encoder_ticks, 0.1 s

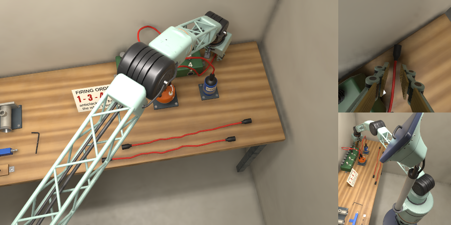R joints -16 74 55 2 35 -3, 1108 320 34, 26 9 -96, 32 -95 -1, 30. Torso joints 258. Base. Camera 405 -205 1438, 24 29 -93, 77 -64 0
1863,2893,2669,2066,2451,2010,30,258,0,0,2048

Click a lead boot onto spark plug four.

1863,2897,2667,2066,2446,2010,30,258,0,0,2048
